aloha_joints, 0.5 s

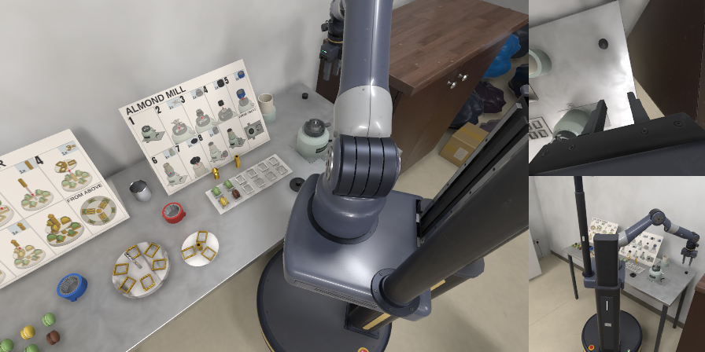R joints 79 62 51 0 67 -46, 174 -596 163, 0 0 -100, -55 -84 0, 40. Torso joints 575. Base. Camera 127 364 747, 20 -58 -79, -96 -29 -2
[1.380, 1.088, 0.883, -0.005, 1.172, -0.797, 0.36, 0.575, 0.000, 0.000, 0.000]

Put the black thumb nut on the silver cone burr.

[1.381, 1.085, 0.888, -0.004, 1.169, -0.798, 0.36, 0.575, 0.091, -0.032, -0.001]
